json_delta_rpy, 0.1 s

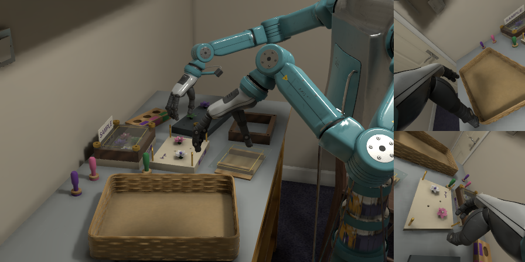R 548 -336 895, 0 0 -100, 81 59 0, 49, tips 15 15 124, 24 79 125, 6 80 125. L 478 233 1056, 0 0 -100, -100 0 0, 96, tips 15 12 123, 21 -106 124, 4 -106 125. Base. Camera 609 1219 1547, -6 -91 -42, -100 7 -1

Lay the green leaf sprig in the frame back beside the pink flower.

{"right": {"position": {"x": -6.5, "y": -22.8, "z": -2.6}, "rotation": {"roll": 0.0, "pitch": 0.1, "yaw": -1.9}, "grip": 0.52}}
